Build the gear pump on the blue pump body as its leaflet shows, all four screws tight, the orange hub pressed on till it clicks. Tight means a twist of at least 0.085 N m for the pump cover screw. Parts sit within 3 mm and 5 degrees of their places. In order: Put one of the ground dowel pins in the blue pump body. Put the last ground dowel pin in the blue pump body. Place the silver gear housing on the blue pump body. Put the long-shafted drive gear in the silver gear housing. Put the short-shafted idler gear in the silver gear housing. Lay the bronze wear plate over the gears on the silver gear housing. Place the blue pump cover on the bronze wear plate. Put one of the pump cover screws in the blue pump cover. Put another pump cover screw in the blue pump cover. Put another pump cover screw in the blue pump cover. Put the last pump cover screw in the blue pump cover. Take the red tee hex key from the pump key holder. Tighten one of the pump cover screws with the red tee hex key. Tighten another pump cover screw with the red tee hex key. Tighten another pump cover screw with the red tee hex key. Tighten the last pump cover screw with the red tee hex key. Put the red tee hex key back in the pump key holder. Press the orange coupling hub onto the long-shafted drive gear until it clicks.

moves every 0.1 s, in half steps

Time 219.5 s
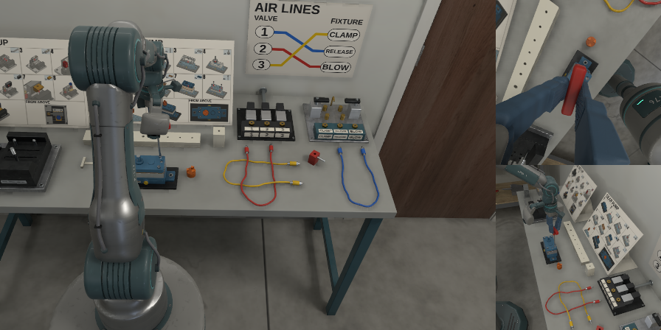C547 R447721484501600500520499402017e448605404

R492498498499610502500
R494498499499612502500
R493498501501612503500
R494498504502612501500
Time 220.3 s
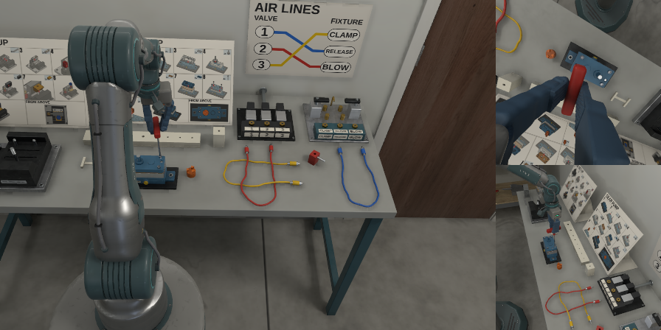C547 R444721486500600499401500490017e447606406

R502498505502612501500
R504498506500614500500
R504498504501614498500
R507498504501614498500
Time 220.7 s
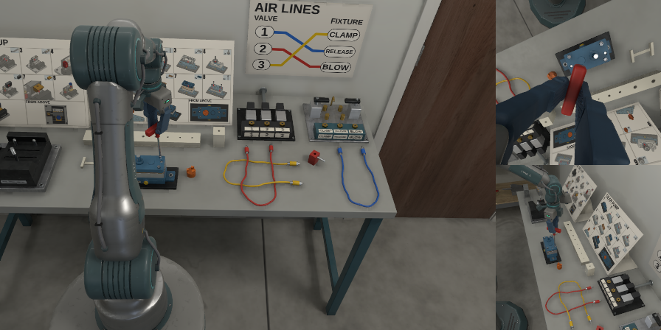C547 R445721488499600499420500559017e448607407

R508498502501612498500
R509498500500612500500
R510498498500614500500
R510498498501614498500
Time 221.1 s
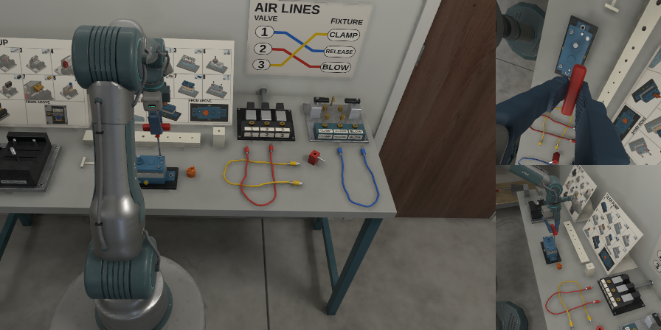C547 R447721489499600500501500600017e448607407

R509498496499614497500
R508498493498614499500
R508498493500614500500
R506498492498608499500
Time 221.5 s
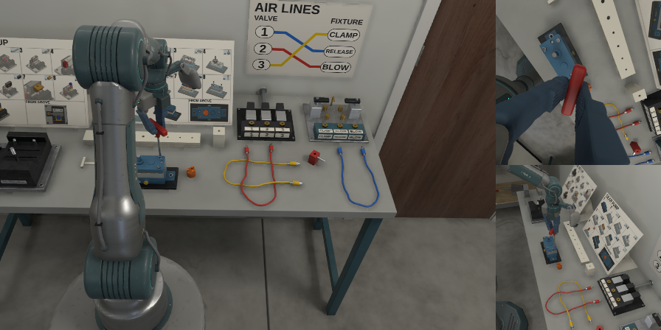C547 R448721488499600500576500565017e449607406

R504498493498590499500
R502498492498566499500
R501494494500534500500
R500488496500506500500
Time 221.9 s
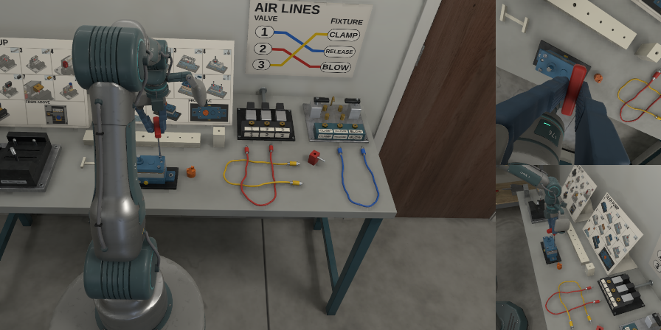C547 R449721487500600500598500521017e449606406

R500488500500476500500
R499492502500450500500
R498498504500418500500
R496498504500394500500
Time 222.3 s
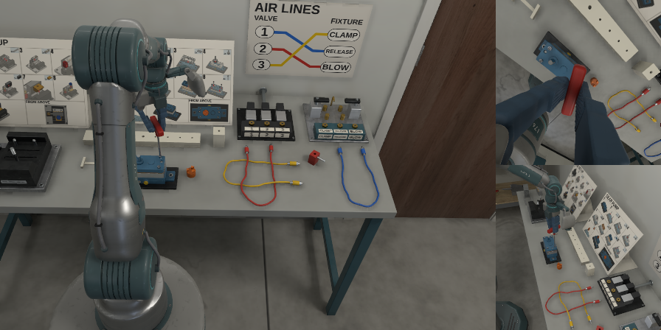C547 R448720488500600500584500554017e449606406

R494496504502384501500
R493496501502384501500
R494498499502382501500
R492498498502382501500
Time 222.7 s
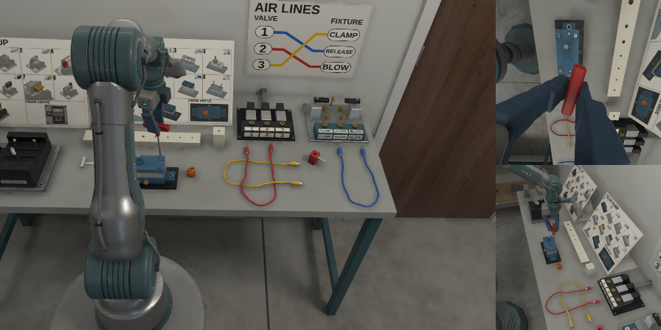C547 R447720489500600500514500599017e448607406

R491498496499382502500
R492496494499382502500
R492496494499382502500
R496496491502382501500
